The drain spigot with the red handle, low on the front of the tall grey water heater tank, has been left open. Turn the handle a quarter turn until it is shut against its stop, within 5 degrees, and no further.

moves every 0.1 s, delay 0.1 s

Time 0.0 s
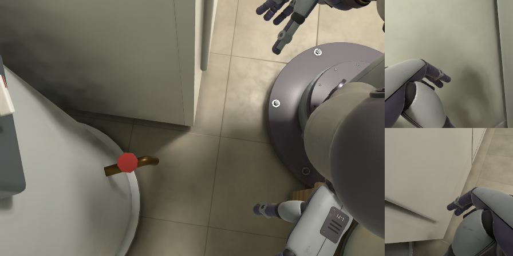C577 R537656334440568458498551586105t516488636i528615637m506616638r482616634 L522641235442578477526544586106t517512636i528385637m505384638r482384634

hold
Lm500501500
Lm500519500r501510502
Lm500542495r504541499
Lm500565476r506569479
Li500501500m500559461r505569459
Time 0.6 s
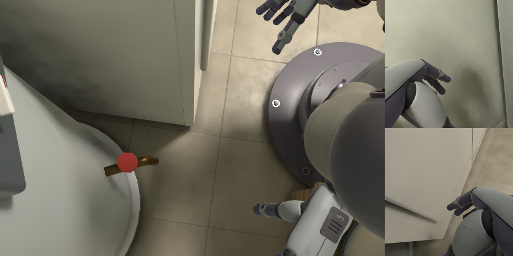C577 R537656334440568458498551586105t516488636i528615637m505616638r482616634 L522641235442578478526544586096t517512636i528385637m506415636r485410636

Lr503542463
hold
Lr500505490
Li500501500r500503492
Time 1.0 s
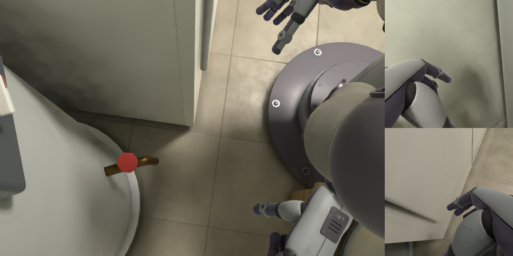C577 R537656334440568458498551586105t516488636i528615637m506616638r482616634 L522641235442578478526544586071t517512636i528386637m506463600r489467596

L496506504501500500500t500494501i499509501r500502493
L490514509503500501500t500489501i499508501
L483524516506501502500t500492501i499507501
L477532522509502503500t500495500i500505500
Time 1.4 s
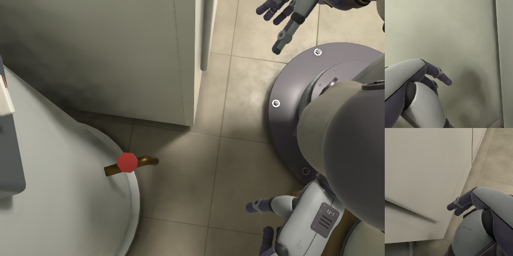C577 R537656334440568458498551586105t516488636i528615637m506616638r482616634 L517647239441578482526540588058t517503637i527394638m506463599r489469588

L473536524510502504500t500496500i500504500
L472537524511501504500t500498500i500501500
L472537524511501504500t500491501i499508501m500501498r500501498
L472536523511502503500t500499500i500501500m500501500r500500501
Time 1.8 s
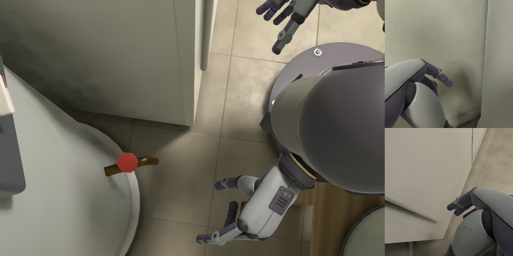C577 R537656334440568458498551586105t516488636i528615637m506616638r482616634 L505664250436576495525527593051t517499637i527399639m505463599r489469588

L471536522513502504500t500492500i500507500m500501498r500500499
L470537522514502504500t500486500i499514500m500502495r500501495
L469537521514502505500t499503500i500498500m500500501r500500501
L469535519515502505500t500507499i501493499m500499502r500500502
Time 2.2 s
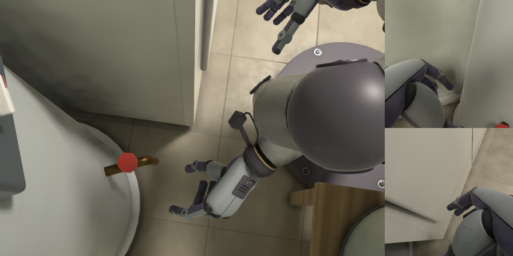C577 R537656334440568458498551586105t516488636i528615637m505616638r482616634 L491680261430571512526510596035t517489638i526410639m505465595r489470585

L471531516514502505500t500510499
L475526513513502504500
L481520509511502503500i500499500
L486513505508502503500
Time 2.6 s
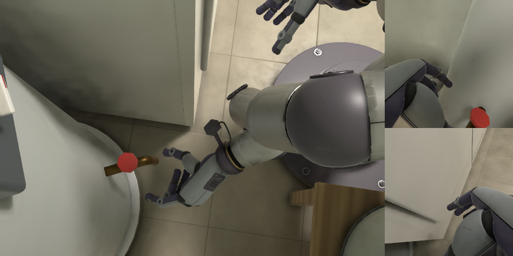C577 R537656334440568458498551586105t516488636i528615637m505616638r482616634 L481690267427563525529495596050t517498637i527400638m506464598r489470588

L492507503505501502500
hold
hold
hold
L499501500t500499500i500501500
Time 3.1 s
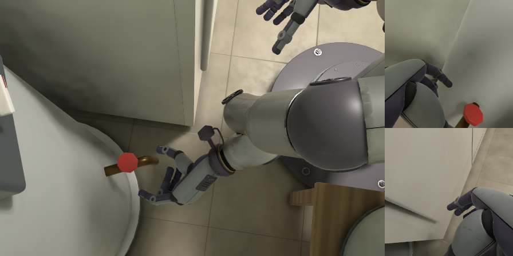C577 R537656334440568458498551586105t516488636i528615637m505616638r482616634 L478693269426560530530489595051t517499637i527399638m506464599r489470588

L492504504499498498500t500493500i499506500
L484508508499496497500t500487500i499512500
L478511511498495496500t500488500i499512500
L476513511498494495500t500495500i500504500m500500499r500500499
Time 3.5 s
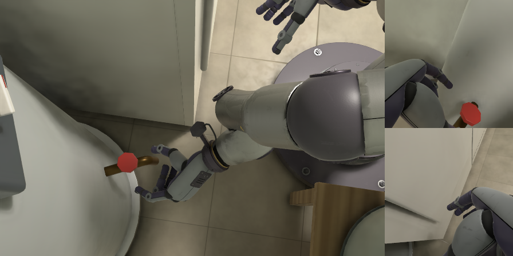C577 R537656334440568458498551586105t516488636i528615637m506616638r482616634 L474695270426562527527490596041t517492637i526405638m505464599r489470588

L477512510498493495500t501485499i499515499m500502496r500501496
L481511508498494495500t500501500i500501500m500500501r500499500
L486509506499495496500t500489499i499513498m500501499r500500499
L491506503t499505500i500495500m500499502r500499502
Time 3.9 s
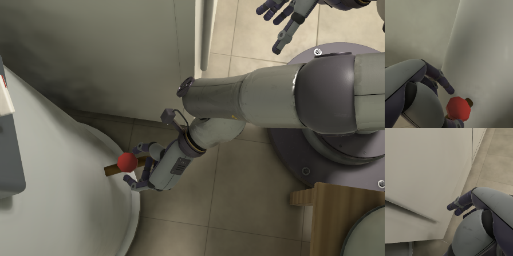C577 R537656334440568458498551586105t516488636i528615637m505616638r482616634 L465701274429568518517491598022t517480636i525418638m505465596r489470586

L496503501500499499500t500503500
L498501500t500506501i501492501
L500500500t500503500i500497500r500500501
Lt500501500
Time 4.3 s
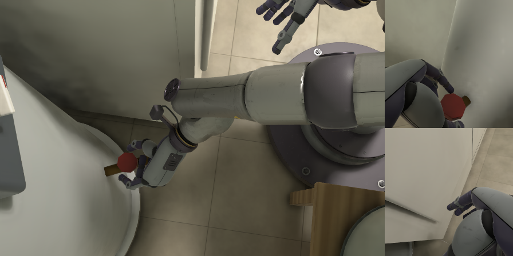C577 R537656334440568458498551586105t516488636i528615637m505616638r482616634 L462703275430569516514491599029t516484637i526414638m506464598r489469588

Lt500495500i500503500
Lt500490500i499508500
L500500500500501500500t500488500i499512500
Lt500498500i500503500
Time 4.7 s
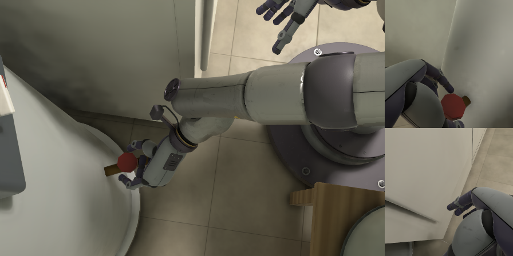C577 R537656334440568458498551586105t516488636i528615637m506616638r482616634 L462703275430569516514491599025t516481637i525416638m505464598r489469588

L500500499500502500500t501492498i500507498m500501497r500501497
L500500498499505500500t502483496i499515496m500502495r500502495
L499500498499508500500t502477494i499520494m500502495
L499500497500513500500t501478495m500502495r500501495
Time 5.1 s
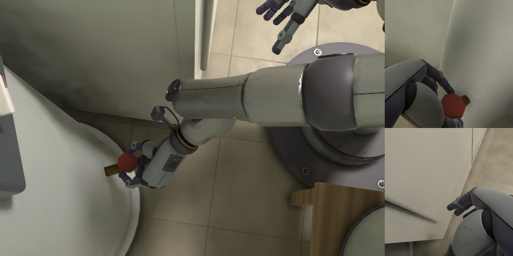C577 R537656334440568458498551586105t516488636i528615637m505616638r482616634 L462703275431569520520491598019t517478637i525421638m506465595r489471585

L499500496500518500500t501475494i498521494m500502495r500501495
L499500496500520500500m500502495r500501495
L499500496500520500500m500502495r500501495
L499500496500520500500m500501495r500501495
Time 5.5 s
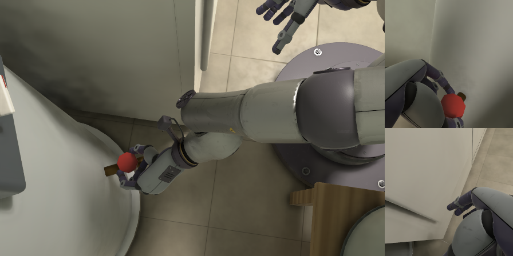C577 R537656334440568458498551586105t516488636i528615637m505616638r482616634 L462703275438569537544491589017t517478637i525422637m506467589r489472579

L499500496500519500500m500501495r500501495
L499500495500520500500m500501495r500500495
L499500495500520500500
L498500495500520500500m500500496r500499497
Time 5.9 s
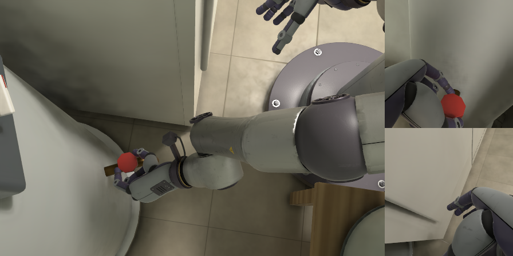C577 R537656334440568458498551586105t516488636i528615637m506616638r482616634 L462703275452570554568491572016t517478637i525422637m506469582r489473573

L498500495500519500500
L499501495500515500500
L500501495500511500500
L500501496500506500500
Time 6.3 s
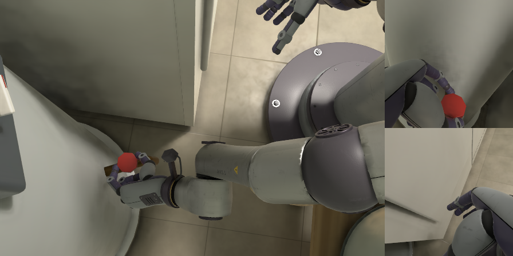C577 R537656334440568458498551586105t516488636i528615637m506616638r482616634 L461703275466570563583491555017t518479637i525422637m506469579r489472571

hold
Lt499475494m500499499
hold
Lt499481496i499515496
L501500497500499500500t500493499i500505499m500501501
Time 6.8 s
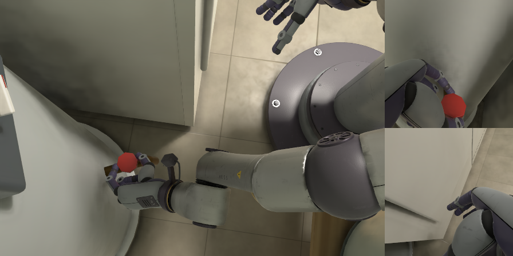C577 R537656334440568458498551586105t516488636i528615637m505616638r482616634 L461703275469570565586491550017t518479637i525422637m506468579r489472571

L501500497500498500500t500501500i500499500
L501500497500498500500t500501500i500499500
L501500498501497500500t500501500i500498500
L501500500501494500500t499501500i500498500
